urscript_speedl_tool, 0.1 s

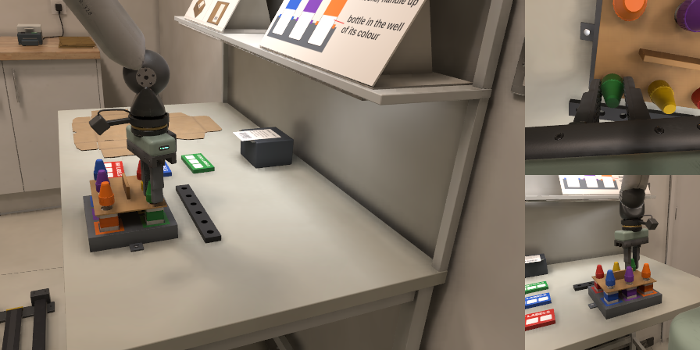R -188 376 782, 0 100 0, -60 0 80, 25. Base. Camera 465, 2 39 92, 100 -5 0

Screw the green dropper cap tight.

speedl(in_tool([0.000, 0.000, 0.000, 0.00, 0.00, 0.04]), a=5)
rq_move(169)
set_base([0.000, 0.000, 0.00])
